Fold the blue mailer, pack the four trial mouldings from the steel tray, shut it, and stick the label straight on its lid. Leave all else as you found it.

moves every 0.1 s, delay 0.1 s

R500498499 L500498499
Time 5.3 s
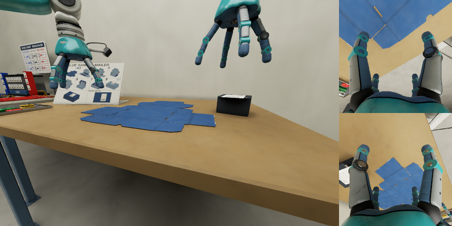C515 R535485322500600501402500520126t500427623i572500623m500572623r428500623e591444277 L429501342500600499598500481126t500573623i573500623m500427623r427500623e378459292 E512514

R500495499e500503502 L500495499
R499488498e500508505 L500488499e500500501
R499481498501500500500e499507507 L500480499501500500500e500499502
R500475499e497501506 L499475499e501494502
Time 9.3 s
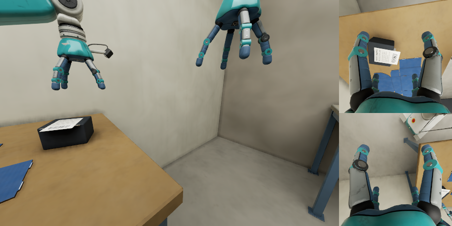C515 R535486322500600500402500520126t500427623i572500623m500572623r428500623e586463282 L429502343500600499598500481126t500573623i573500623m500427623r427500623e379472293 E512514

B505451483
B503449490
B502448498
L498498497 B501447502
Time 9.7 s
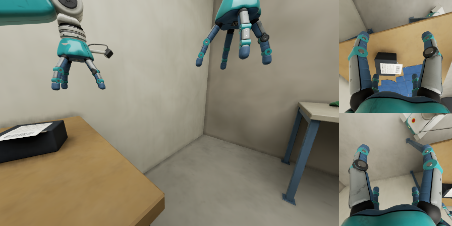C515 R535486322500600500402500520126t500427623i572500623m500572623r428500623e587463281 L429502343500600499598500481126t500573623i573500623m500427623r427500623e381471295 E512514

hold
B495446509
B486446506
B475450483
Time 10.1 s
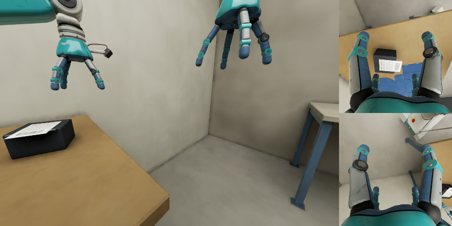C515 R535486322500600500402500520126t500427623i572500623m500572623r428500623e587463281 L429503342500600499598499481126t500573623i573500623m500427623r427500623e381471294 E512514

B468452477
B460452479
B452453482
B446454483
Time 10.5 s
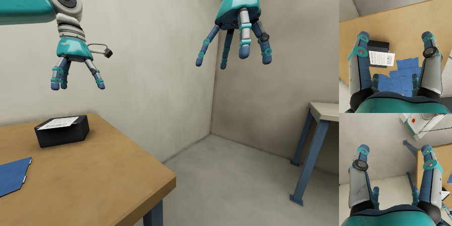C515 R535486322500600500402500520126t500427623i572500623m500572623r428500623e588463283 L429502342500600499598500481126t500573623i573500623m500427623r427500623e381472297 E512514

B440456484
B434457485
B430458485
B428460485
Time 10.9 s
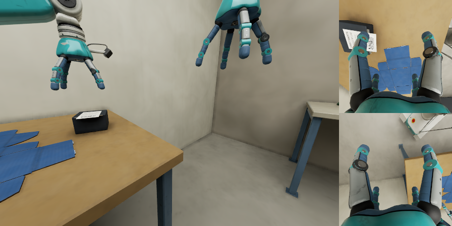C515 R535486322500600500402500520126t500427623i572500623m500572623r428500623e587463281 L429502342500600499598500481126t500573623i573500623m500427623r427500623e381471294 E512514

L500498499 B427461486
B426463487
B428464487
B430466486
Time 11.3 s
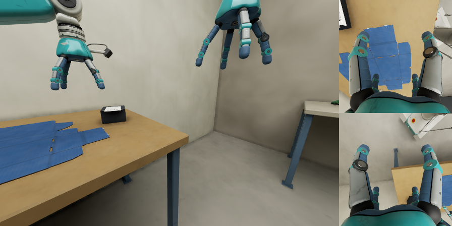C515 R535486322500600500402500520126t500427623i572500623m500572623r428500623e587463281 L429502342500600499598500481126t500573623i573500623m500427623r427500623e381472295 E512514

B434467486
R499499500 B439468485
B445469484
B452470484
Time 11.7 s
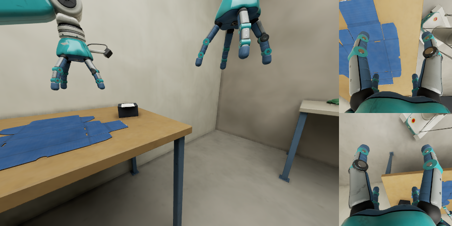C515 R535486322500600500402500520126t500427623i572500623m500572623r428500623e588463284 L429502343500600499598500481126t500573623i573500623m500427623r427500623e381472297 E512514

B460471483
B469472482
B478472481
B487473480
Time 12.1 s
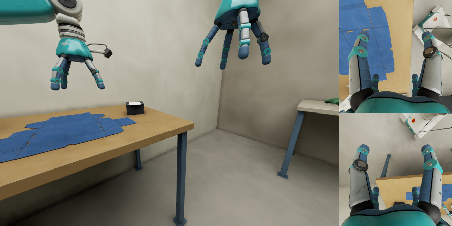C515 R535486322500600500402500520126t500427623i572500623m500572623r428500623e587463282 L429502343500600499598500481126t500573623i573500623m500427623r427500623e381472296 E512514

hold
hold
hold
hold
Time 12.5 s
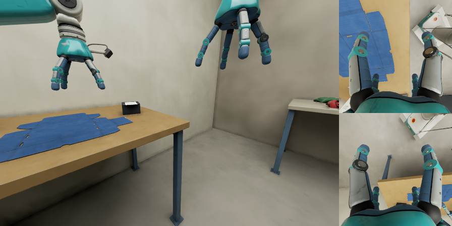C515 R535486322500600500402500520126t500427623i572500623m500572623r428500623e587463281 L429502343500600499598500481126t500573623i573500623m500427623r427500623e381472294 E512514

hold
L500498499
hold
hold
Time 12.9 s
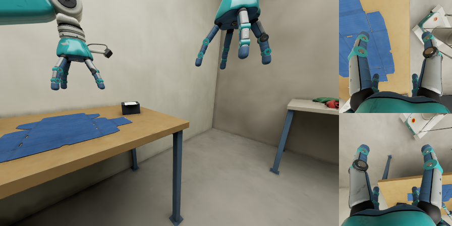C515 R535486322500600500402500520126t500427623i572500623m500572623r428500623e587463281 L429502343500600499598500481126t500573623i573500623m500427623r427500623e381472295 E512514

hold
B500500500
B501500503
B502500509
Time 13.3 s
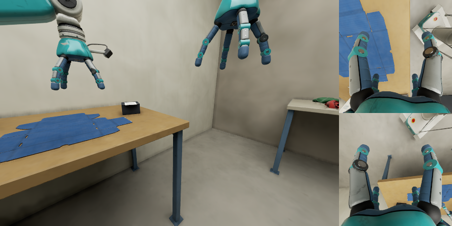C515 R535486322500600500402500520126t500427623i572500623m500572623r428500623e587463281 L429502343500600499598500481126t500573623i573500623m500427623r427500623e381472295 E512514

B504500519
B507500533
R498499499 L498499499 B511501544
B514503552
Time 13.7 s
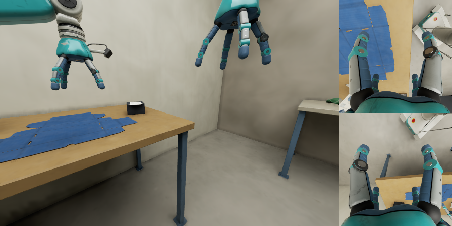C514 R535486322500600501402500520126t500427623i572500623m500572623r428500623e587463282 L429502343500600499598500481126t500573623i573500623m500427623r427500623e381472295 E512514

B516504559
L499499499 B519506564
R499498500 B521509564
B523512563
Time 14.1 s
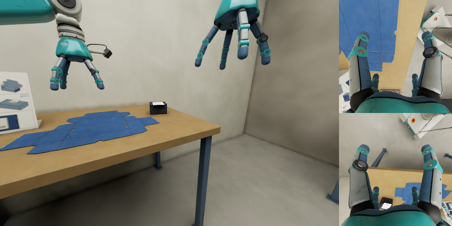C515 R535486322500600500402500520126t500427623i572500623m500572623r428500623e588463277 L429502343500600499598500481126t500573623i573500623m500427623r427500623e383472297 E512514

B525514559
B525516557
B525519558
B525521558
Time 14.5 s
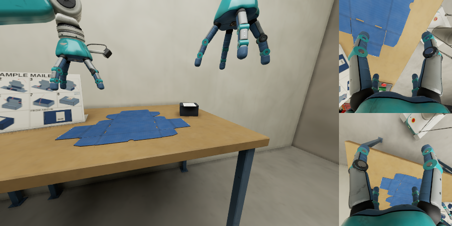C515 R535486322500600500402500520126t500427623i572500623m500572623r428500623e588463278 L429502343500600499598500481126t500573623i573500623m500427623r427500623e382472297 E512514

B524524557
B523526556
R499499499 B522529552
L499499500 B521532548
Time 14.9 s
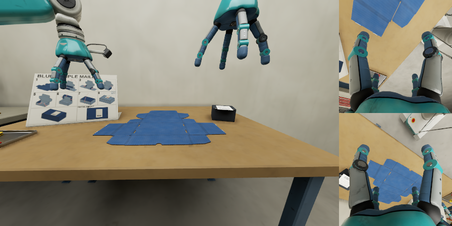C515 R535486322500600500402500520126t500427623i572500623m500572623r428500623e588463278 L429502343500600499598500481126t500573623i573500623m500427623r427500623e382472296 E512514

B519534543
B516536537
B513538529
L501498500 B511540521
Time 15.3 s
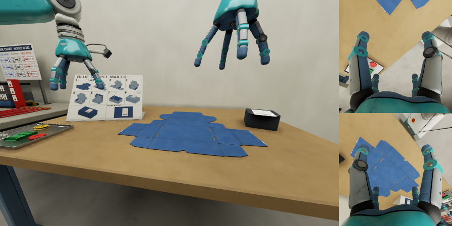C515 R535486322500600500402500520126t500427623i572500623m500572623r428500623e587463281 L428502343500600499598500481126t500573623i573500623m500427623r427500623e380472294 E512514

B508542512
B505544503
B503545494
R501497497
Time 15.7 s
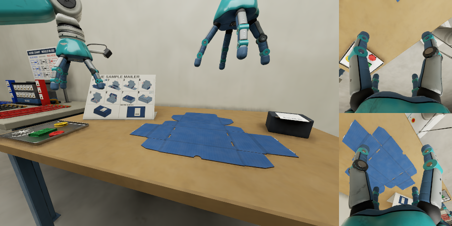C515 R535486322500600500402500520126t500427623i572500623m500572623r428500623e586463282 L429502343500600499598500481126t500573623i573500623m500427623r427500623e380471293 E512514

hold
hold
hold
hold
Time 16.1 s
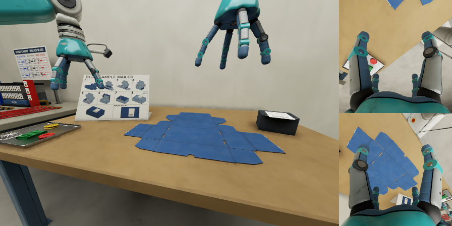C515 R535486322500600500402500520126t500427623i572500623m500572623r428500623e587463281 L429502343500600499598500481126t500573623i573500623m500427623r427500623e381471295 E512514

hold
hold
hold
hold
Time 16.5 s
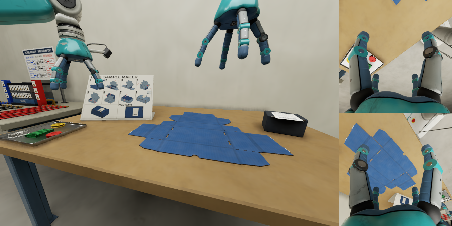C515 R535486322500600500402500520126t500427623i572500623m500572623r428500623e587463281 L429502343500600499598500481126t500573623i573500623m500427623r427500623e380472295 E512514

hold
B500500501 E498500
E485500
R497498498 L497498498 E465500
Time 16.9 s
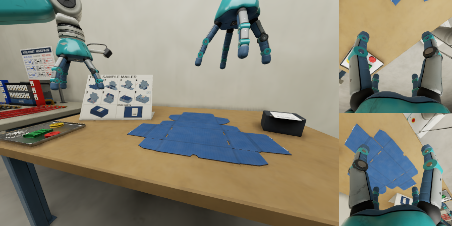C514 R532486323500600501401500517126t500427623i572500623m500572623r428500623e585463284 L425502340500600499599500484126t500573623i573500623m500427623r427500623e378472291 E510514

R501499501 L501499500 E451500
R503500501 L503499502 E457500
hold
hold
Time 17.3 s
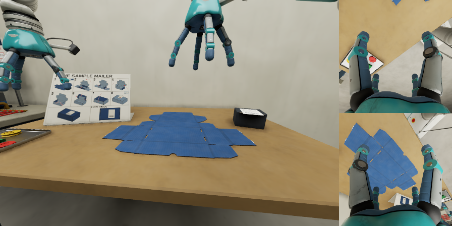C515 R516486327500600500400500501126t500427623i572500623m500572623r428500623e575463297 L408502327500600499600500500126t500573623i573500623m500427623r427500623e370472270 E500514

R499499499 L498499498
R499499500
L500499499
hold
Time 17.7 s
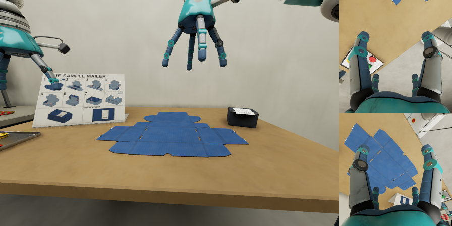C515 R515486327500600500400500500126t500427623i572500623m500572623r428500623e574463298 L407502326500600499600500501126t500573623i573500623m500427623r427500623e369472269 E500514

hold
hold
L501499499500502500500
R500499499 L502499499500505500500
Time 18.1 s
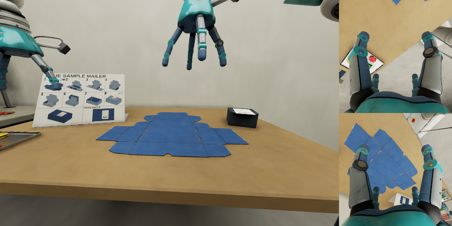C515 R515486327500600500400500500126t500427623i572500623m500572623r428500623e574463298 L407502326500600499600500500126t500573623i573500623m500427623r427500623e369472269 E500514

L504499500500508500500
L506499501500510500500
L507499501500513499500e502498503
L508499500501517499500e502497503
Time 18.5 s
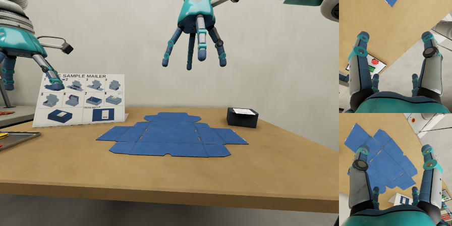C515 R515486327500600500400500500126t500427623i572500623m500572623r428500623e574463298 L410503327501600499598499482126t500573623i573500623m500427623r427500623e370472271 E500514

L510499500501520499500e503498504
L512500501501523499500e504498505
Re500500500 L513500502500525499500e505496505
L514500501500527500500e507496507
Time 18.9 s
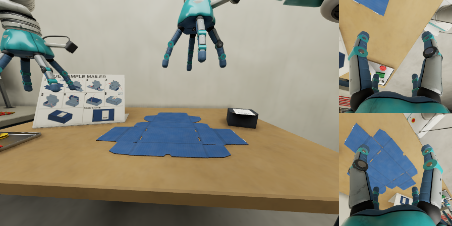C515 R515487327500600500400500500126t500427623i572500623m500572623r428500623e574464298 L414504328502600499588498453126t500573623i573500623m500427623r427500623e372471272 E500514

L516500501501530500500e507497507
L517499501501532499500e506497506
L517500500501534499500e507495506
L518500500501536499500e507494506
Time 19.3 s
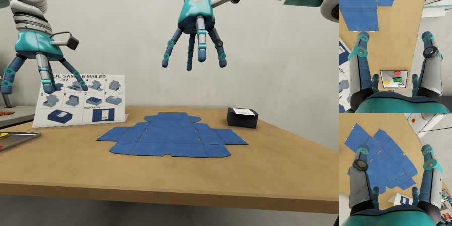C515 R515486327500600500400500500126t500427623i572500623m500572623r428500623e574463298 L421504328503600500557498418126t500573623i573500623m500427623r427500623e375469275 E500514

L518501500501537499500e508495507
L519499501502538499500e509496508
L519500499502539500500e509497508
L519500499501540500500e509495507
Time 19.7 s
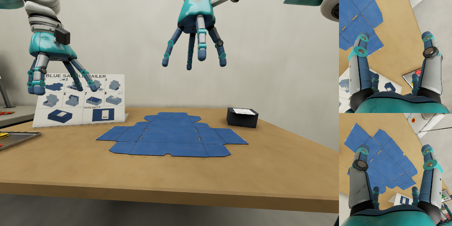C515 R515486327500600500400500500126t500427623i572500623m500572623r428500623e574464298 L430505329503600500497500400126t500573623i573500623m500427623r427500623e378467278 E500514

L520501499501541500500e510492507
L519501498501541500500e511494508
L519499498502541500500e509494506
L519500497502541500500e510492506
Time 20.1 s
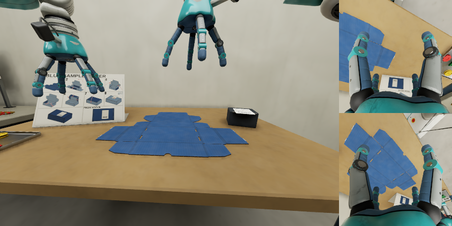C515 R515486327500600500400500500126t500427623i572500623m500572623r428500623e574463298 L437505329503600500446502416126t500573623i573500623m500427623r427500623e383464281 E500514

L518500497501541500500e510493506
L517500497501540500500e510494506
L516500497501538500500e509494505
L515500497501537501500e510492505
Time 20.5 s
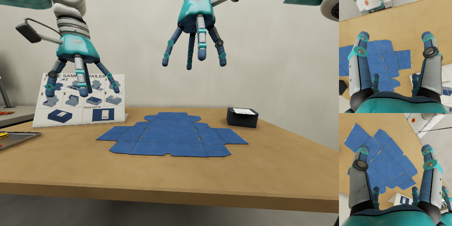C515 R515486327500600500400500500126t500427623i572500623m500572623r428500623e574463298 L446506328503600499406503467126t500573623i573500623m500427623r427500623e387461284 E500514

L515501496501536501500e510493505
L514501496501534501500e509494504
L512501496501532500500e508493503
L511499497501530500500e507495503
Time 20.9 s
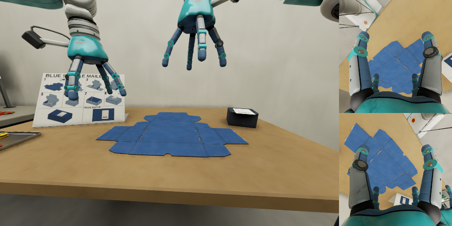C515 R515486327500600500400500500126t500427623i572500623m500572623r428500623e574463298 L451507326502600500401502516126t500573623i573500623m500427623r427500623e391457285 E500514

L510499497501528501500e507495503
L509500497500526501500e508494503
L509500497500523501500e507494502
L507500497500520501500e505495501
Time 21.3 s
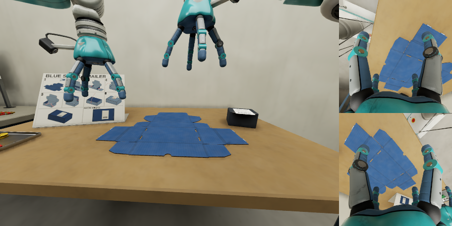C515 R515486327500600500400500500126t500427623i572500623m500572623r428500623e574463298 L455507326501600500414501551126t500573623i573500623m500427623r427500623e394455287 E500514

L506500497501518500500e503498501
L505500497501515500500e503498501
L504499498500512501500e505498502
L503498498500509501500e503498501
